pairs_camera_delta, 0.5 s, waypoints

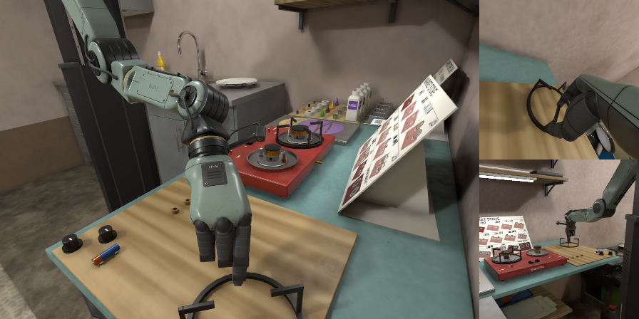R -8 157 380, 7 95 29, 16 28 -95, 25, tips 19 24 148, 20 84 150, 8 52 81, -13 48 73. Base. Camera 373, -4 -90 -43

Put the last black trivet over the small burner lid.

position x=-1 y=-18 z=-9 rotation rx=-0.2 ry=+0.0 rz=+0.0 grip=-15 thumb thumb_x=+1 thumb_y=+20 thumb_z=-4 index index_x=+3 index_y=-18 index_z=-4 middle middle_x=+0 middle_y=+1 middle_z=-5 ring ring_x=+0 ring_y=+2 ring_z=-5 | base forward=+0 left=+0 turn_left=+0.0
